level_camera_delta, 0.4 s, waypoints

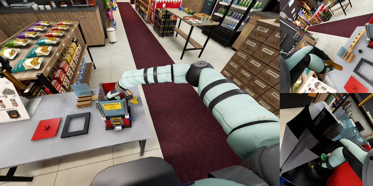R -141 494 350, 0 100 0, -100 0 -8, 29, tips 13 18 105, 18 59 105, 3 60 105. L -486 238 299, 0 100 0, -6 0 -100, 12, tips 13 -26 105, 18 -52 105, 3 -49 105. Base. Head -12 45. Camera 670, 1 75 66, 100 -2 0

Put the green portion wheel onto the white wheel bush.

R507434501500500500499t500500500i500499500m500500500 L500499500500500500488t503485495i499513495m500502499 B500500500 E501500
